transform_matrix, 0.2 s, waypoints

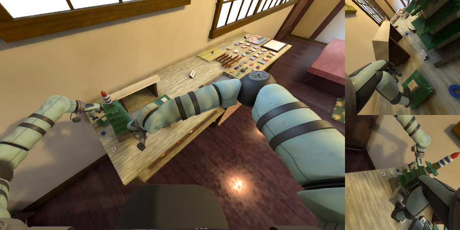R 371 153 138, 0 1 -100, 46 89 0, 21, tips 13 16 91, 14 61 92, 5 37 53. L 540 415 54, 0 0 -100, -81 59 0, 22, tips 14 -16 91, 13 -63 92, 5 -36 62. Base. Head 0 46. Camera 141 2 596, 60 0 -80, 0 -100 0
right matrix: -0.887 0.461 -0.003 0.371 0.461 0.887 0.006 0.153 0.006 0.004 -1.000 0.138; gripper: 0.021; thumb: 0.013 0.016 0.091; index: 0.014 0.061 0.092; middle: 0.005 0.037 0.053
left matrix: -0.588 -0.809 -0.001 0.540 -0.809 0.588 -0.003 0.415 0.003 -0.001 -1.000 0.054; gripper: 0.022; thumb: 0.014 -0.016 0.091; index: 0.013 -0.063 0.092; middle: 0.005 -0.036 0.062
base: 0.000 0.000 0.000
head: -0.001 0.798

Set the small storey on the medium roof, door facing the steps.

right matrix: -0.799 0.601 -0.004 0.384 0.601 0.799 -0.003 0.145 0.001 -0.005 -1.000 0.148; gripper: 0.005; thumb: 0.013 0.021 0.090; index: 0.015 0.055 0.090; middle: 0.005 0.038 0.052
left thumb: 0.013 -0.015 0.091
